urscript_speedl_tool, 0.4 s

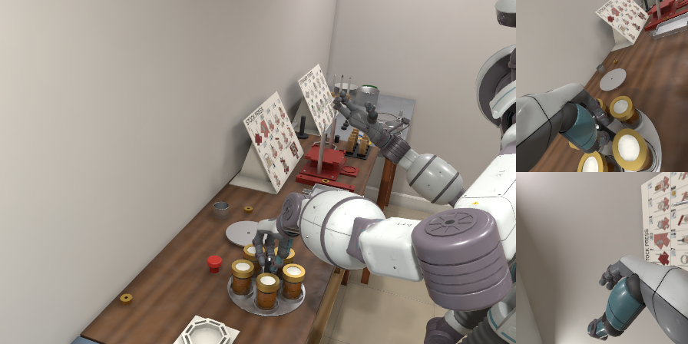R 353 474 1560, -45 -71 -54, -76 -1 64, 80, tips 21 7 153, 33 108 155, 9 108 155. L 87 771 1057, -5 100 0, 54 3 -84, 11, tips 21 -41 153, 33 -70 154, 9 -75 154. Base. Camera 862, 3 43 90, 100 -7 0

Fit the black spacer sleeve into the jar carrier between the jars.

speedl(in_tool([0.000, 0.000, 0.000, 0.00, 0.00, 0.00]), a=5) # right
rq_move(83) # right
set_thumb([0.000, 0.000, 0.000]) # right
set_index([0.000, 0.000, 0.000]) # right
set_middle([0.000, 0.000, 0.000]) # right
speedl(in_tool([0.001, 0.000, 0.013, 0.00, 0.00, 0.00]), a=5) # left
rq_move(255) # left
set_thumb([0.000, 0.000, 0.000]) # left
set_index([0.000, 0.000, 0.000]) # left
set_middle([0.000, 0.000, 0.000]) # left
set_base([0.000, 0.000, 0.000])
